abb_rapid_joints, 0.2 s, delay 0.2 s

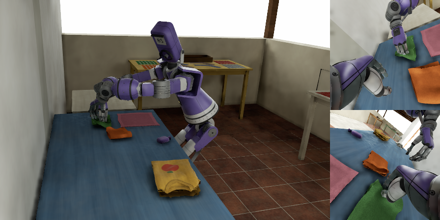R joints 99 23 -71 75 97 -64 -48, 556 21 850, 0 7 -100, 0 100 7, 0, tips 15 43 121, 19 60 125, 4 58 124, -13 55 122. L joints 129 52 -102 79 119 -55 -40, 602 224 942, -1 1 -100, -53 85 1, 30, tips 15 -24 124, 21 -69 126, 4 -70 126, -12 -70 122. Torso joints 372. Base. Camera 697 1872 1560, -27 -91 -32, -96 27 5
T_ROB_R: MoveAbsJ [98.6,23.2,-71.3,74.8,97.3,-64.2,-48.5], vmax, fine, tool0;
T_ROB_R: g_MoveTo 0.3;
T_ROB_R: Set_thumb [15.4,43.5,121.3];
T_ROB_R: Set_index [19.4,59.6,124.9];
T_ROB_R: Set_middle [4.4,57.9,124.2];
T_ROB_R: Set_ring [-12.7,54.6,122.0];
T_ROB_L: MoveAbsJ [128.8,51.8,-102.2,78.7,118.7,-55.4,-40.0], vmax, fine, tool0;
T_ROB_L: g_MoveTo 30.0;
T_ROB_L: Set_thumb [15.3,-24.4,124.2];
T_ROB_L: Set_index [21.1,-69.0,125.8];
T_ROB_L: Set_middle [3.8,-69.9,125.7];
T_ROB_L: Set_ring [-12.4,-69.9,121.5];
Set_torso [371.5];
Set_base [0.0,0.0,0.0];

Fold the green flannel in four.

T_ROB_R: MoveAbsJ [99.8,19.6,-75.1,71.8,95.4,-63.2,-46.7], vmax, fine, tool0;
T_ROB_R: g_MoveTo 0.0;
T_ROB_R: Set_thumb [18.0,60.8,113.3];
T_ROB_R: Set_index [20.0,44.1,118.8];
T_ROB_R: Set_middle [4.6,52.4,121.6];
T_ROB_R: Set_ring [-12.6,54.4,121.9];
T_ROB_L: Set_thumb [15.4,-24.1,124.3];
T_ROB_L: Set_index [21.1,-68.9,125.8];
T_ROB_L: Set_middle [3.8,-69.8,125.7];
T_ROB_L: Set_ring [-12.4,-69.5,121.6];
Set_base [-0.1,0.2,0.0];
